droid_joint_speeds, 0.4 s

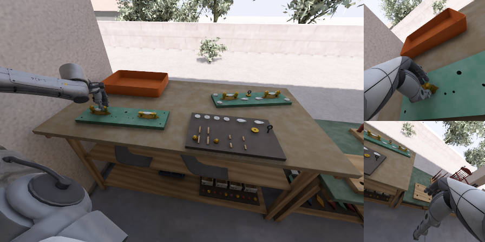R joints 15 136 -14 127 109 -37 36, 501 -450 255, 0 0 -100, 100 0 0, 104, tips 9 -10 133, 25 112 135, 7 113 135, -11 113 131. L joints 35 116 -65 109 64 -36 71, 482 713 67, -1 0 -100, -79 -62 0, 23, tips 15 -31 135, 26 -69 135, 7 -70 135, -11 -43 71. Torso joints 572. Base. Head 29 39. Camera 127 43 482, 68 38 -63, 49 -87 0

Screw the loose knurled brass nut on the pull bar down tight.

[0.00, 0.00, 0.00, 0.00, 0.00, 0.00, 0.00, 0.00, 0.000, 0.000, 0.000, 0.000, 0.000, 0.000, 0.000, 0.000, 0.000, 0.000, 0.000, 0.000, 0.19, -0.45, 0.29, -0.07, 0.00, -1.72, 1.52, 0.78, 0.000, 0.000, 0.000, 0.000, 0.000, 0.000, 0.000, 0.000, 0.000, 0.000, 0.000, 0.000, 0.000, 0.000, 0.000, 0.000, 0.00, 0.00]
